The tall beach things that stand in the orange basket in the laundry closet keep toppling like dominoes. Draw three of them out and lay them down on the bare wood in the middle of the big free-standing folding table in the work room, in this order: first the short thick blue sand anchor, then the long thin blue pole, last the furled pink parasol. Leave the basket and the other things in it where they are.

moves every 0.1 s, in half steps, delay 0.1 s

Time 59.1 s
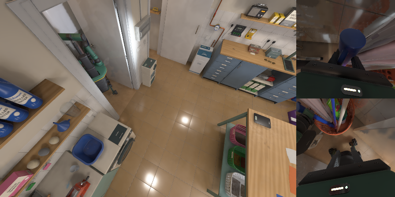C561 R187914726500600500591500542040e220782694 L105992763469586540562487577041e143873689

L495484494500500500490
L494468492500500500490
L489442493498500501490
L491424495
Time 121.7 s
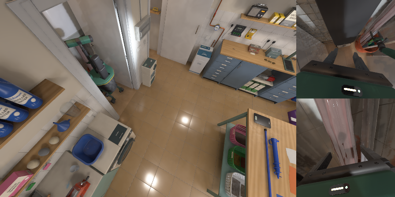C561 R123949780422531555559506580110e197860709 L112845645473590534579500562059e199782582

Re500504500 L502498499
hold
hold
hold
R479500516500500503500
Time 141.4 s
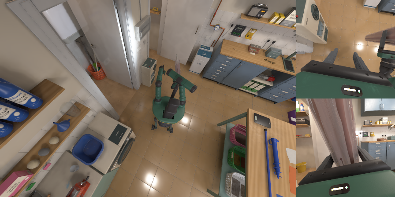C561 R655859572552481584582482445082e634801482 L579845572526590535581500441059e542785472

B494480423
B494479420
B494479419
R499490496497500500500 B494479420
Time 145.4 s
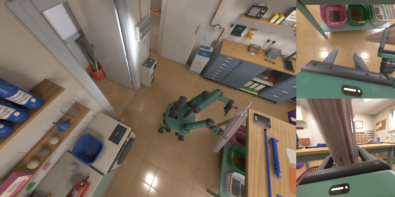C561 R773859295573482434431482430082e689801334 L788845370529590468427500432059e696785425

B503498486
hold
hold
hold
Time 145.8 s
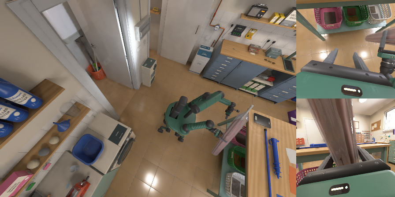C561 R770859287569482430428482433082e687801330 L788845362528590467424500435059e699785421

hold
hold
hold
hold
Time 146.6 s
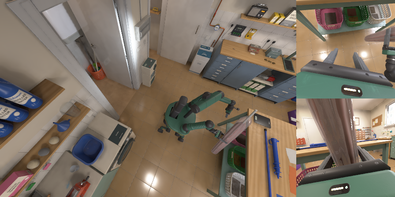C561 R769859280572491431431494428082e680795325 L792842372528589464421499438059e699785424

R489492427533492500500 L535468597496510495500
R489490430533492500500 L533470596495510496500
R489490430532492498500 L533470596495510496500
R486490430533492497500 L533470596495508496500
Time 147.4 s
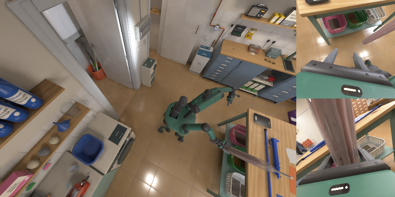C561 R767860254580522444439534428082e663788317 L806832408527585455414500449059e711791437

R483500475533512497500
R482504483532516498500
R483502491530516500500
R484502492530516500500 L497496502
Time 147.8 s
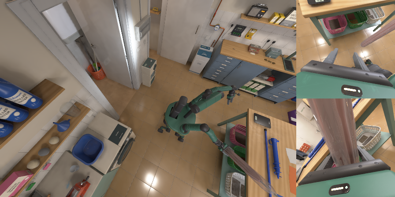C561 R764862247576536446435552444082e660787316 L807831411527585454413500450059e712792439

R483502491529516498500
R483504491529518498500
R481504492530518500500
R478502497530516502500
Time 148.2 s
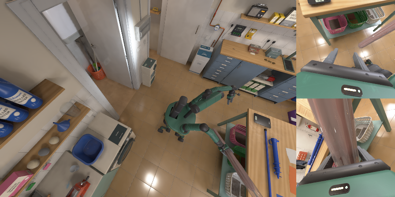C561 R762864246570550448430564467082e659787316 L807831411527585454414500450059e712792439

R472498504528516506500
R469494512526516508500e519500541
R465486520526516510500e512498539
R453486518525518516500
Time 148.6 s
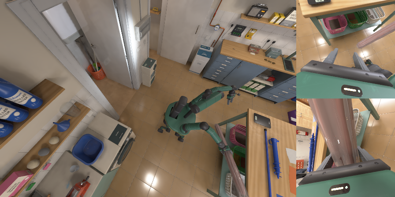C561 R757866247561566456425566494082e660786323 L807831411527585454414500450059e712792439

R455482527526514520500
R454482528524514522500
R458478535527514522500
R462474539527512522500
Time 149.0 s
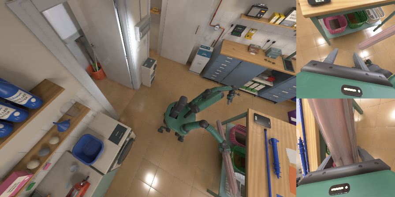C561 R749864252549580465418556512082e660786326 L807831411527585454414500450059e712792439

R467472546527510522500
R471470548528506524500
R475468550528506524500
R478466553528506524500
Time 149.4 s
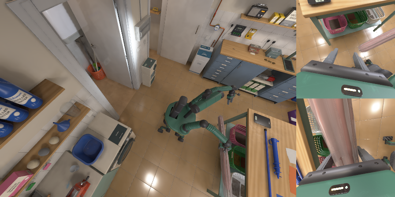C561 R743859261534592481412538529082e662786326 L807831411527585454414500450059e712792439

R478466553528506524500
R477464556528506524500
R476466554528506524500
R478466553528504524500
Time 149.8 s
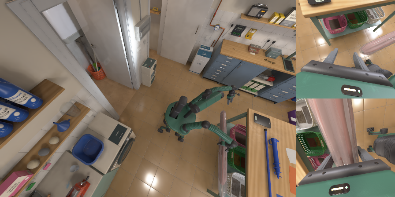C561 R739853274516599504409513540082e671790323 L807831411527585454414500450059e712792439

R483476533518502517500
R490486513
hold
hold
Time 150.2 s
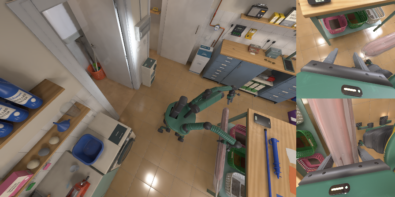C561 R737850280507599515409500542082e674792322 L807831411527585454414500450059e712792439

hold
hold
hold
L496494501
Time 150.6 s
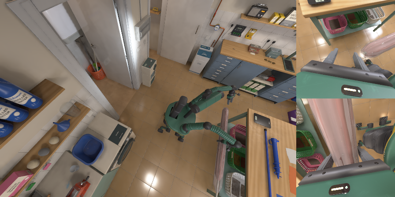C561 R737850280507599515409500542082e674792322 L807831411527585454414500450059e712792439

hold
hold
hold
R497474500497500502500
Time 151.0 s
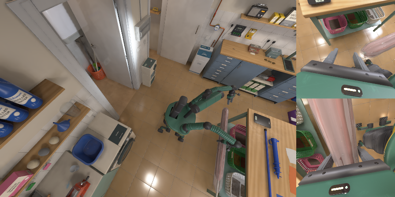C561 R737850280507599515409500542082e674792322 L807831411527585454414500450059e712792438

R496460498491500505500
R496466501
R495482504
hold
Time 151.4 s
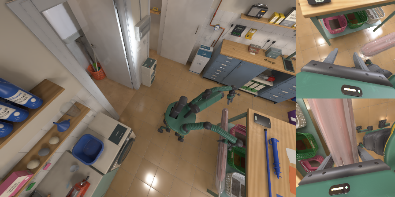C561 R737846279504599509409500542082e674792323 L807831411527585454414500450059e712792438

hold
hold
B502500500
B508500499
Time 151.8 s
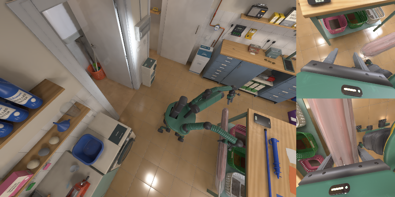C561 R736846279505599511409500542082e674792322 L807831411527585454414500450059e712792438

B516500499
B525499498
B533499498
B540499497
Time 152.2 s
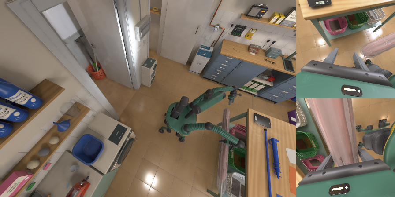C561 R743846275505599511410500543082e683792317 L814831407527585454413500450059e722792434

B547498497
B553498496
B559498496
B563498495
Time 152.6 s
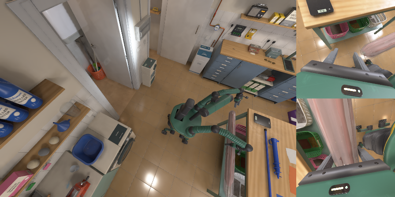C561 R758846266505599511410500543082e697792310 L830831397526585454413500451059e737792426

R498492501 B566498495
B569498495
B570498495
B570498495
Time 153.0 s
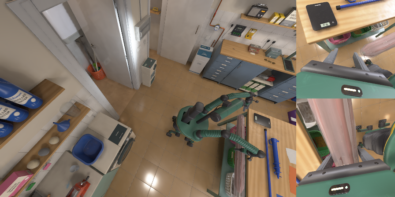C561 R783846252505599511411500545082e722792296 L856831381526585454412500452059e763792411

B569498495
R496488501502500499500 B567498495
R496490501 B564498496
B560498496
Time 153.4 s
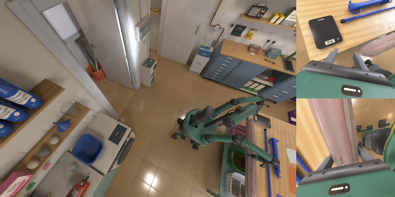C561 R808846236506599511411500546082e747792281 L884831364525585453411500454059e790792396

R494490502498500501500 B556498496
B550498496
B543498497
B535499498
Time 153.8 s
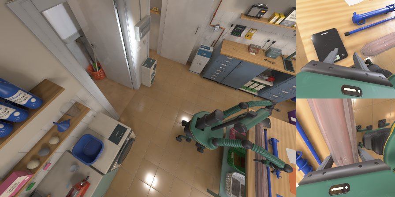C561 R828846222505599511412499547082e768792269 L906831350524585453411500455059e812792383

B528499498
B520500498
B511500499
hold
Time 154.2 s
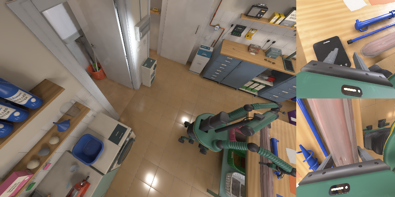C561 R839846215505599511412499548082e779792262 L917831343524585453411500455059e824792376

hold
hold
hold
hold
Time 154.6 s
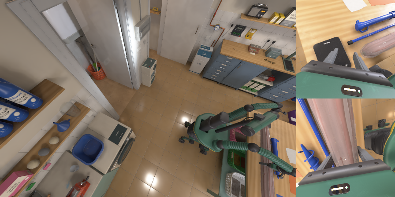C561 R839846215506599511412500548082e780792262 L917830343524585453411500455059e824792376

hold
hold
R499506506
R503522510500498500500
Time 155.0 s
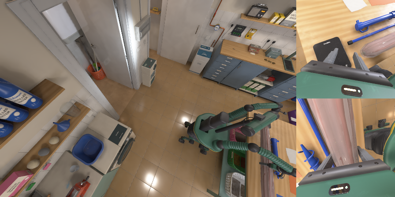C561 R839846215506599511412500548082e780793262 L917831342524585453411500455059e825792376

R504530515500496500500
R504526515499496498500
R501520512
R498514507
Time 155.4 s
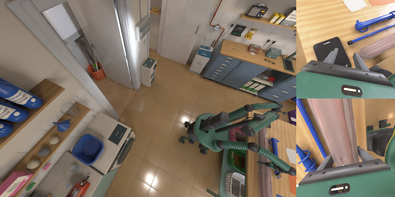C561 R840853218505599511411500546082e779792264 L917831342524585453411500455059e825792376

R497508502
R498504501
R496502501
R497502502
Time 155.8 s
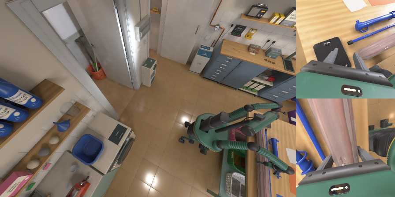C561 R841857218506599511411500546082e779792264 L917831342524585453411500455059e825792376

hold
R496492501
hold
R496490501
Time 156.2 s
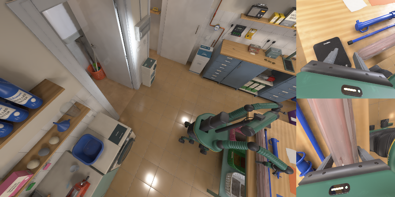C561 R841859218506599511411500546082e779792264 L917831343524585453411500455059e825792376

hold
hold
hold
R496492501
hold
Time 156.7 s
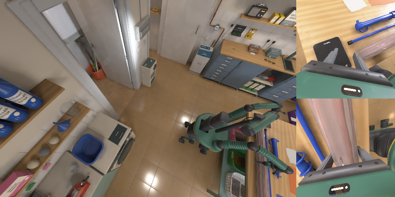C561 R841859218506599511411500546082e779792264 L917831343524585453411500455059e825792376

R496492501
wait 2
R496498501
R496502501
R496504501
hold
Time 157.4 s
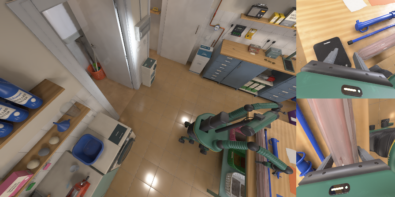C561 R841859218506599510411501546082e779791264 L917831343524585453411500455059e825792376

hold
R497506500501500502510
R496500501501500502528
hold
hold
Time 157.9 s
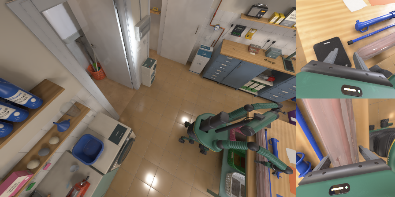C561 R840860218506599511411500546106e779792264 L917831343524585453411500455059e825792376

hold
hold
hold
hold
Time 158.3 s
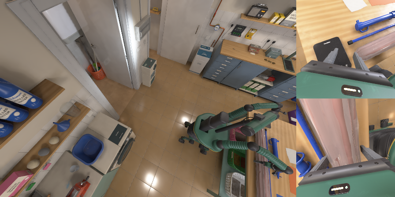C561 R841859218506599511411500546110e779792264 L917831343524585453411500455059e825792376

hold
R497490500
R497482500
R500476500
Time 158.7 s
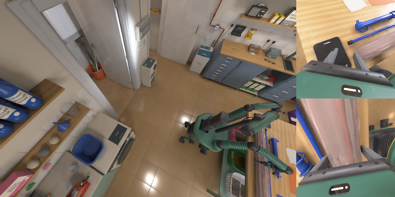C561 R841858218505599511411500546110e779792264 L917831343524585453411500455059e825792376

R499474498
R497482500
hold
hold
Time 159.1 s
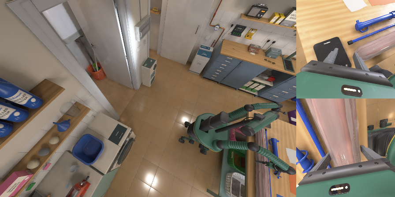C561 R841855218505599511411500546110e779792264 L917831343524585453411500455059e825792376

R497486500
R497474500
R497466500
R497468500
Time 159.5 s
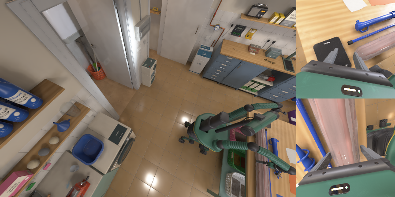C561 R841852218505599511411500546110e779792263 L917831343524585453411500455059e825792376

R497468500
R498468501
R498466501
R496462501
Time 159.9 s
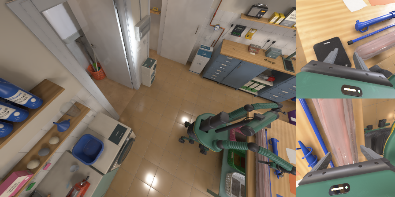C561 R841845218506599511411500546110e780792263 L917831343524585453411500455059e825792376

R491450502
R486438505
R482430506
R481432507
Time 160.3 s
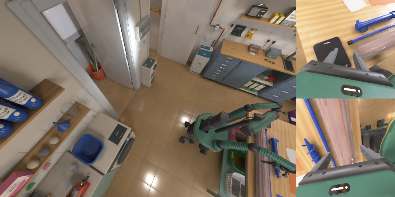C561 R839835219506599511411500546110e780793261 L917831343524585453411500455059e825792376

R486456505500498500500
hold
hold
hold
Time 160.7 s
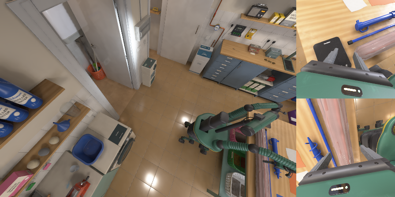C561 R837827220506599511411500545110e780793259 L917831343524585453411500455059e825792376

hold
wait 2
R499498498
hold
hold
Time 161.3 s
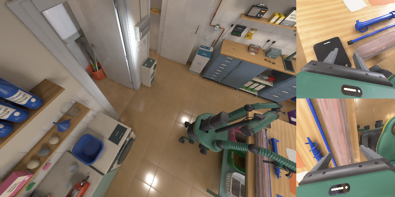C561 R838827220505599511411500545110e781793259 L917831343524585453411500455059e825792376

hold
hold
hold
hold
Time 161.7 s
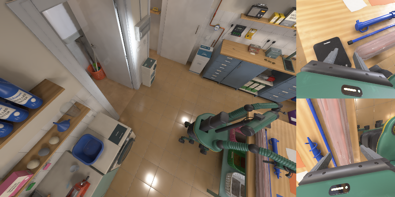C561 R838827220505599511411500545110e781794259 L917831343524585453411500455059e825792376

hold
hold
hold
hold
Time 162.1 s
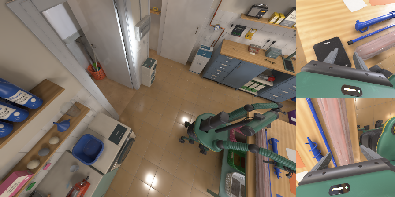C561 R838827220505599511411500545110e781794259 L917831343524585453411500455059e825792376

done
